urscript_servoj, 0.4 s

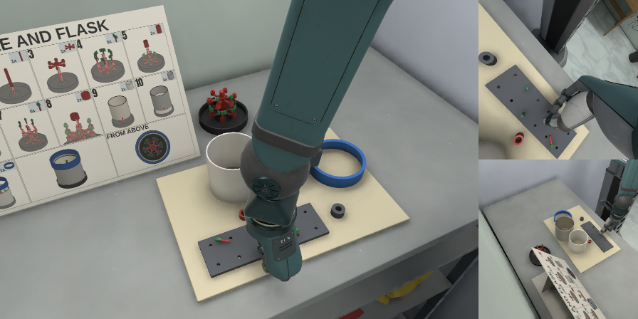R joints -42 55 113 11 -138, 396 257 37, 60 0 -80, -80 1 -60, 2, tips 21 24 125, 20 42 115, 6 40 64. Torso joints 817. Base. Camera 131 447 573, 61 -34 -72, -50 -87 -1
servoj([-0.7318, 0.9647, 1.9794, 0.1965, -2.4027])
rq_move(250)
set_thumb([0.021, 0.024, 0.125])
set_index([0.020, 0.042, 0.115])
set_middle([0.006, 0.040, 0.064])
set_torso([0.817])
set_base([0.000, 0.000, 0.0000])

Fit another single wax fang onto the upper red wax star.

servoj([-0.6766, 0.8806, 1.9547, 0.2928, -2.1389])
rq_move(255)
set_thumb([0.022, 0.026, 0.125])
set_index([0.020, 0.041, 0.114])
set_base([0.000, 0.000, 0.0005])
